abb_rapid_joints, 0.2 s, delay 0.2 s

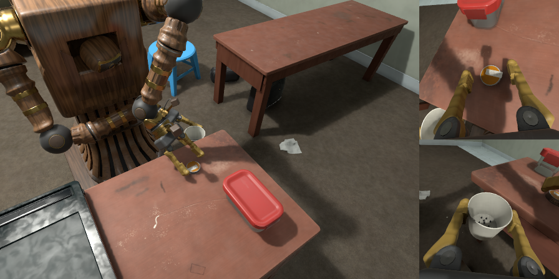R joints 32 -1 91 97 -32 64 72, 358 207 -20, 77 53 -35, 56 -83 -1, 73. L joints 116 -6 32 111 57 67 154, 496 117 32, 69 34 -64, 44 -90 0, 69. Torso joints 19. Camera 930 -143 660, -56 41 -72, 56 83 5
T_ROB_R: MoveAbsJ [32.0,-1.3,90.8,96.7,-31.6,64.4,71.5], vmax, fine, tool0;
T_ROB_R: g_MoveTo 73.1;
T_ROB_L: MoveAbsJ [115.7,-5.7,32.0,110.9,57.5,66.8,154.3], vmax, fine, tool0;
T_ROB_L: g_MoveTo 69.0;
Set_torso [19.0];

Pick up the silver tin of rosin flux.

T_ROB_R: g_MoveTo 63.4;
T_ROB_L: MoveAbsJ [114.0,-5.9,31.2,109.8,56.3,66.8,155.0], vmax, fine, tool0;
